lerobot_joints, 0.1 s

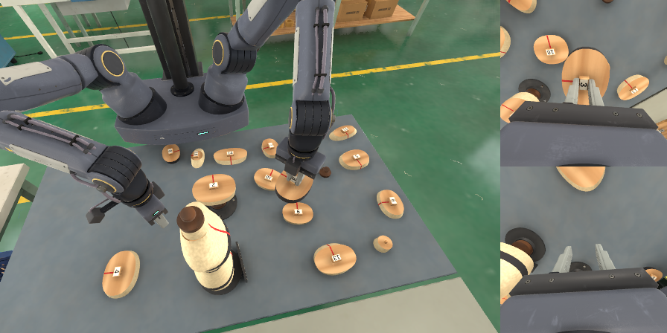R joints 19 63 56 97 -72 74 -63, 474 -75 120, 0 0 -100, -79 -62 0, 45. L joints 21 28 12 105 -35 49 -34, 442 308 153, 0 0 -100, 72 69 0, 17. Torso joints 588. Base. Camera 761 137 691, -58 9 -81, 17 99 -2
{"right_j1.pos": 19.3, "right_j2.pos": 63.2, "right_j3.pos": 55.8, "right_j4.pos": 97.0, "right_j5.pos": -72.5, "right_j6.pos": 74.4, "right_j7.pos": -63.0, "right_grip.pos": 41, "left_j1.pos": 20.9, "left_j2.pos": 28.0, "left_j3.pos": 11.8, "left_j4.pos": 104.6, "left_j5.pos": -34.6, "left_j6.pos": 49.3, "left_j7.pos": -33.5, "left_grip.pos": 16, "t1.pos": 588.4, "forward.pos": 0.0, "left.pos": 0.0, "turn_left.pos": 0.0}

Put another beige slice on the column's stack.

{"right_j1.pos": 23.2, "right_j2.pos": 63.6, "right_j3.pos": 53.3, "right_j4.pos": 92.9, "right_j5.pos": -73.1, "right_j6.pos": 72.5, "right_j7.pos": -57.9, "right_grip.pos": 41, "left_j1.pos": 15.6, "left_j2.pos": 27.0, "left_j3.pos": 15.2, "left_j4.pos": 108.7, "left_j5.pos": -35.7, "left_j6.pos": 50.2, "left_j7.pos": -33.7, "left_grip.pos": 0, "t1.pos": 587.7, "forward.pos": 0.2, "left.pos": 0.2, "turn_left.pos": 0.0}
